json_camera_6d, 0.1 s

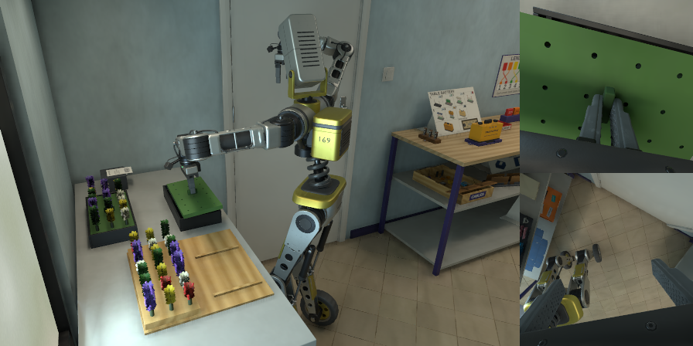R 115 -462 1902, 0 91 41, 45 -37 81, 110. L -279 68 1604, 7 91 41, -40 -35 85, 12. Base. Camera 839, 0 -91 -41
{"right": {"position": [0.115, -0.462, 1.902], "rotation": [-0.893, -0.187, 0.409, 0.450, -0.369, 0.813], "gripper": 0.110}, "left": {"position": [-0.279, 0.068, 1.604], "rotation": [-0.913, 0.220, -0.344, -0.403, -0.350, 0.845], "gripper": 0.012}, "base": [0.000, 0.000, 0.000]}

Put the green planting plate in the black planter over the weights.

{"right": {"position": [0.115, -0.462, 1.902], "rotation": [-0.893, -0.187, 0.409, 0.450, -0.369, 0.813], "gripper": 0.110}, "left": {"position": [-0.280, 0.067, 1.607], "rotation": [-0.913, 0.220, -0.345, -0.403, -0.350, 0.845], "gripper": 0.000}, "base": [0.000, 0.000, 0.000]}
